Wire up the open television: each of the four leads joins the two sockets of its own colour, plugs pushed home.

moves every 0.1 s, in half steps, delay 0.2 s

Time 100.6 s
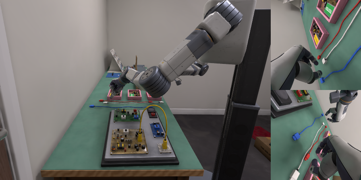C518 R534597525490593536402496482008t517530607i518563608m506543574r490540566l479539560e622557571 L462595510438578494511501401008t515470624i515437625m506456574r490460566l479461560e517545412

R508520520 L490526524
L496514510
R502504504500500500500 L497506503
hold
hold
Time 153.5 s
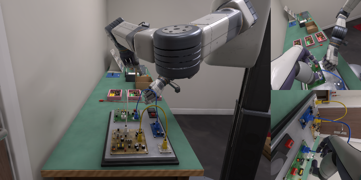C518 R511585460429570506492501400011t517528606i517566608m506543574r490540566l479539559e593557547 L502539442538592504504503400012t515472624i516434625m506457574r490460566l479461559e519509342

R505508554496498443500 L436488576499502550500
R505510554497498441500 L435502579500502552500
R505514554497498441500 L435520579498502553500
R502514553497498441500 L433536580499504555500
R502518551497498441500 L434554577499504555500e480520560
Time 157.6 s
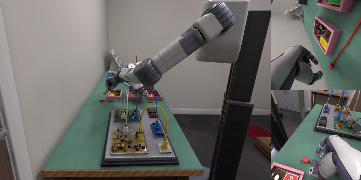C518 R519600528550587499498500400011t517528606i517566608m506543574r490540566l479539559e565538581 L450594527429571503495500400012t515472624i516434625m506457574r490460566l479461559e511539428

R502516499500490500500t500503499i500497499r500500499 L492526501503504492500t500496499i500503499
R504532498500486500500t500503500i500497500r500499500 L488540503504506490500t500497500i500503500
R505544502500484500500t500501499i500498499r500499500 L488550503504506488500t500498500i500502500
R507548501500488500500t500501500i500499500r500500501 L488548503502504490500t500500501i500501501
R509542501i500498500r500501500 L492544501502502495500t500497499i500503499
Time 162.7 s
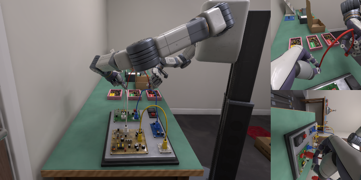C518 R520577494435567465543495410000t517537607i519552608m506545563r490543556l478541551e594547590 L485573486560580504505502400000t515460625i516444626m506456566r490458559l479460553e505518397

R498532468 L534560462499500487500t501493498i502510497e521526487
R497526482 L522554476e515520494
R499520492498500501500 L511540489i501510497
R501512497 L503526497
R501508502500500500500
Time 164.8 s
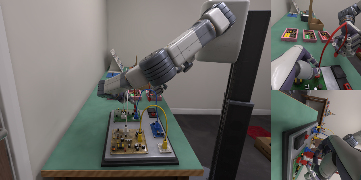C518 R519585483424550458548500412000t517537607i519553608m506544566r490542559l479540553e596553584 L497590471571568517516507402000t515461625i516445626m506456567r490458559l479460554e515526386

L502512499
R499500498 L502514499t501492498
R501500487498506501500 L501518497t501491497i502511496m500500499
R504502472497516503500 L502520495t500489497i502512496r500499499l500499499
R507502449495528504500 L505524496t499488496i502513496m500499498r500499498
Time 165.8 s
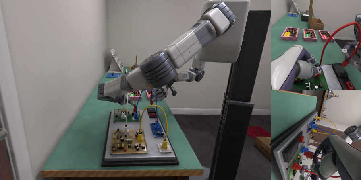C518 R520586468413544480520496402000t517537607i519553608m507544566r490542559l479540554e612566562 L497593470571568518516508402000t519459625i516445626m506455564r490457557l478458551e516528387

R504518462497526503500i501494496m500501498r500501498l500501498
R502512478498514501500i501494497m500500498
Rt501505497i501495497r499500498 Lm500500501r500501501l501500501
R499502498500502500500t501504498i501496498r499500500
Rm500500502r500499501l501499501
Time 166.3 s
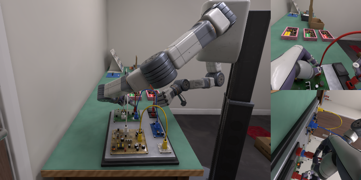C518 R522590459409541499498493400000t517537607i519552608m507545564r490543557l478542552e632568529 L497594470571568518517509402000t520460625i517445626m506456566r490458558l478459553e516529388

Rr500499502l501499502
Rm500500503
hold
hold
R496502500
hold
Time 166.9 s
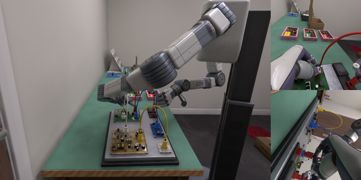C518 R522590458409541500497493400000t518537607i519553608m507544566r490542558l479541553e633567528 L497594470571568518517509402000t520460625i517446626m506456566r490459559l479459553e516529388

R496500500
hold
R497500499
hold
R497502499501498497500 L507514497
R497502499503494492500 L508502499
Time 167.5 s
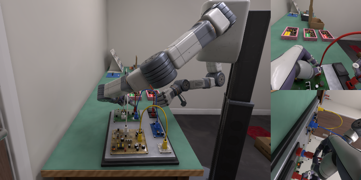C518 R521590458409541500497493400000t518537607i519553608m507545567r490542559l479541553e632568528 L497594470571568518517509402000t520460625i517446626m506456566r490459559l479459553e516529388

R497504499502492490500 L507496501
R498506501503494492500
R501504502502496495500 Lm500500501
hold
R502500499
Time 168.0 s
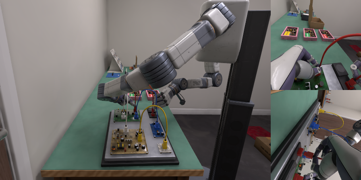C518 R521591458411546497500495400000t518537607i519553608m507545567r490542559l479541553e630568530 L497593470571568517517508402000t518460625i516446626m506456566r490459559l479459553e516528387

hold
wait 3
R504500500
hold
hold
hold
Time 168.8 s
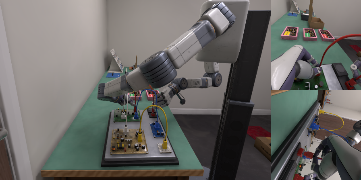C518 R521591458412547497501495400000t518537607i519553608m507545567r490542559l479541553e629568530 L497593470571568517517507402000t518460625i516446626m506456567r490459559l479459553e516528387

R500504500
R500506500
R500508500
R500510500
R501512502
R502514504
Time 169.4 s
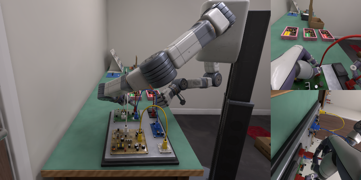C518 R521592458412547497501495400000t518537607i519553608m507545567r490542559l479541553e629568530 L497593470571568517517507402000t518460625i516446626m506456567r490459559l479459553e516528387

R502516504
R500520506t501505498i501495497m500500499
R501524508i501494497m500500498r500501499l500500499
R502528510t501506497m500500497r500501498l500501498
R502530510t501507496i501493496
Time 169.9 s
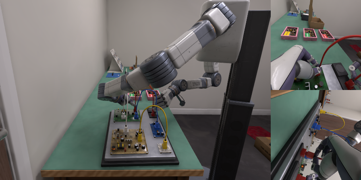C518 R521593459411546497501494400000t517537606i519553608m507545566r490542559l479541553e629569532 L497593470571568517517507402000t518460625i516446626m506456567r490459559l479459553e516528387

R504534509
R506534508r500500499
Rt502507497m500501499
hold
hold
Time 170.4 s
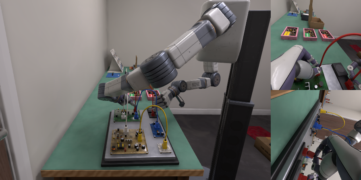C518 R521594459411545496501493400000t516538606i519554608m507545564r490543556l478542551e628569533 L497593470571569517517508402000t517459625i516446626m506456567r490459559l479459553e516528387

hold
hold
R502524506
R503522501
R502526504
R503530507
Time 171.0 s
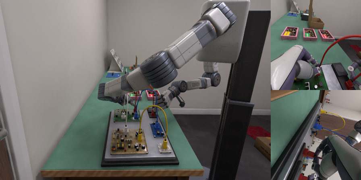C518 R521594459411546496501494400000t516539606i519555608m507546563r490543556l478542551e628569533 L497593470571568517517508402000t517459625i516446626m506456567r490459559l479459553e516528387

R502530510
R502532510
hold
hold
hold
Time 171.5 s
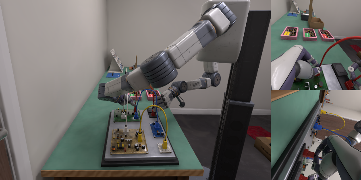C518 R521595459411545496501493400000t516539606i519555608m507545563r490543556l478542551e628569533 L498593470571569517517508402000t517459625i516446626m506456567r490459559l479459553e516528387

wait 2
R502520504t502504498i501493497m500499501 Lt498493498i501509497r500500501l500500501
R502510499t501497500i500501499m500499505r500500503l501499503e506498489 L502502499t498502499i500500499m500501503r500500502
R502502495t501489501i499510500m500497508r500498508l501497505e508498484 Lt498512499i499490499m500500505r500501505l500500503
R503492492t500487502i498514500r500499506l500499504 L500498500t498515500i499487499m500500506l500500503
R510486494t501487503i498514501m500500506l500499502 L495490498t498515500i499486499m500501503r500501504l500500503
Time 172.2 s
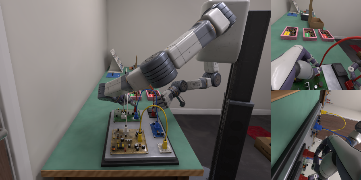C518 R522595459412546497501495400000t517537605i519555607m507544566r490542558l479541553e629569532 L498593470571568517516507402000t517461624i516444626m506456569r490459561l479459554e516528387

R518480497t500494500i499506500m500501504r500500502l500500502 L483480496t499507500m500500502
R535474501t500499499i500501500r500500502 L471464493t500502500i500498500e484480502
R548462502 L459450491l501502502e481472501
R560450503r500500501l500500502 L452436489t500499500e480468499
R562444503r500499501 L452428488l500501501e481470501
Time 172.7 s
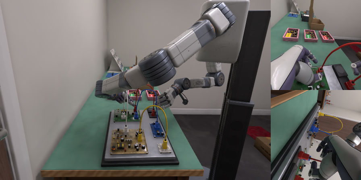C518 R525591458412547497501495400017t517524607i517570608m507543574r490541564l478539557e633568530 L495589470571568517516507402017t515476624i515430625m506456574r490460566l478459558e515526387

R562438503 L452420488e480466499
R555434503r500499501l501500501 L454422489
R542446502 L466438492
R529460501 L476454495
R515482500 L488478496
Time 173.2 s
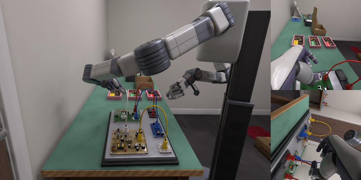C518 R541575459412547497501495400016t517525607i517569608m507543574r490540566l479539560e649562528 L482570467571568517516508402016t515475624i515431625m506456574r491460566l479461559e511518386

hold
hold
hold
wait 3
L500502500
hold
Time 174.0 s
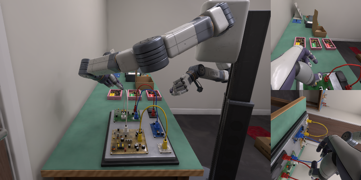C518 R544572459412547497501495400016t517525607i517569608m507543574r490540566l479539560e653560527 L480566466571568517516507402016t515475624i515431625m506456574r491460566l479461559e509516386

hold
hold
hold
hold
hold
hold
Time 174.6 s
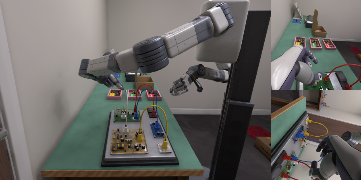C518 R544572459412547497501495400016t517525607i517569608m507543574r490540566l479539560e653560527 L480566466571568517516507402016t515475624i515431625m506456574r491460566l479461559e509516386

hold
hold
hold
hold
hold
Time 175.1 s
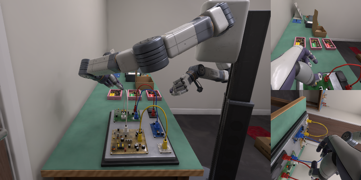C518 R544572459412547497501495400016t517525607i517569608m507543574r490540566l479539560e653560527 L480566466571568517516507402016t515475624i515431625m506456574r491460566l479461559e509516386

done
